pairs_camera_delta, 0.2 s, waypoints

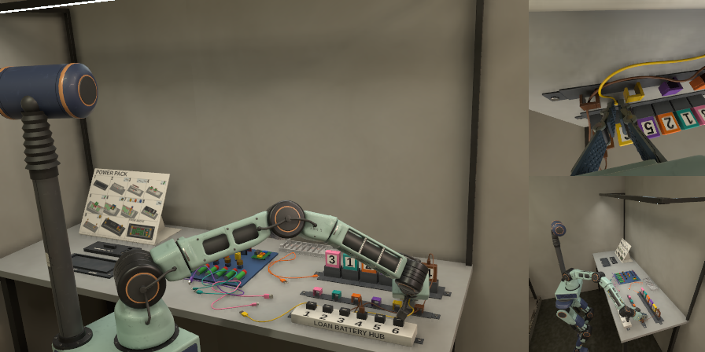R 429 359 1553, 22 40 89, -97 0 24, 8. Base. Camera 1644, -6 -96 -26

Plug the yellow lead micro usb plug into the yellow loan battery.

position x=-6 y=-4 z=+18 rotation rx=-0.3 ry=-7.2 rz=-2.0 grip=-8 | base forward=+0 left=+0 turn_left=+0.0
